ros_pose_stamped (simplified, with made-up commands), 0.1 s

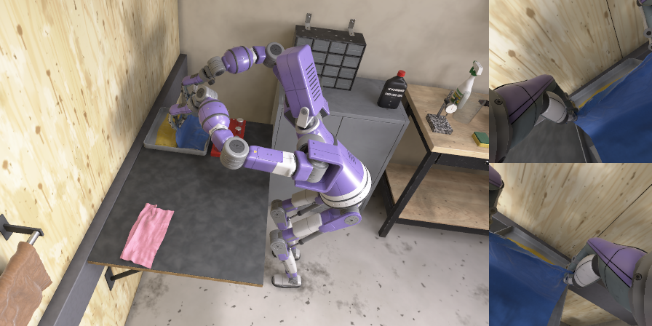R 657 -232 1044, 14 0 -99, 99 -3 14, 0, tips 15 38 125, 23 49 125, 4 48 126, -12 47 122. L 665 -33 1031, 14 0 -99, -99 3 -14, 0, tips 14 -38 125, 22 -49 125, 4 -51 126, -12 -47 122. Base. Camera 357 1168 1980, -1 -73 -69, -99 -8 9
right_pose: {position: {x: 0.6572, y: -0.2316, z: 1.0437}, orientation: {x: 0.715, y: 0.695, z: 0.051, w: 0.051}}
right_gripper: {position: 0.0000}
right_thumb: {thumb_x: 0.0153, thumb_y: 0.0384, thumb_z: 0.1248}
right_index: {index_x: 0.0229, index_y: 0.0493, index_z: 0.1254}
right_middle: {middle_x: 0.0044, middle_y: 0.0477, middle_z: 0.1259}
right_ring: {ring_x: -0.0123, ring_y: 0.0467, ring_z: 0.1220}
left_pose: {position: {x: 0.6649, y: -0.0329, z: 1.0310}, orientation: {x: -0.694, y: 0.717, z: -0.050, w: 0.052}}
left_gripper: {position: 0.0000}
left_thumb: {thumb_x: 0.0143, thumb_y: -0.0381, thumb_z: 0.1254}
left_index: {index_x: 0.0224, index_y: -0.0495, index_z: 0.1254}
left_middle: {middle_x: 0.0044, middle_y: -0.0505, middle_z: 0.1262}
left_ring: {ring_x: -0.0122, ring_y: -0.0471, ring_z: 0.1219}
base: {forward: 0.0000, left: 0.0000, turn_left: 0.000}

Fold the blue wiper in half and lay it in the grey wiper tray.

right_pose: {position: {x: 0.6451, y: -0.2326, z: 1.0341}, orientation: {x: 0.716, y: 0.696, z: 0.037, w: 0.038}}
right_gripper: {position: 0.0005}
right_thumb: {thumb_x: 0.0161, thumb_y: 0.0546, thumb_z: 0.1192}
right_index: {index_x: 0.0203, index_y: 0.0389, index_z: 0.1215}
right_middle: {middle_x: 0.0041, middle_y: 0.0424, middle_z: 0.1236}
left_pose: {position: {x: 0.6531, y: -0.0335, z: 1.0225}, orientation: {x: -0.696, y: 0.716, z: -0.038, w: 0.038}}
left_thumb: {thumb_x: 0.0170, thumb_y: -0.0580, thumb_z: 0.1181}
left_index: {index_x: 0.0204, index_y: -0.0401, index_z: 0.1212}
left_middle: {middle_x: 0.0049, middle_y: -0.0443, middle_z: 0.1227}
base: {forward: -0.0001, left: 0.0002, turn_left: 0.000}
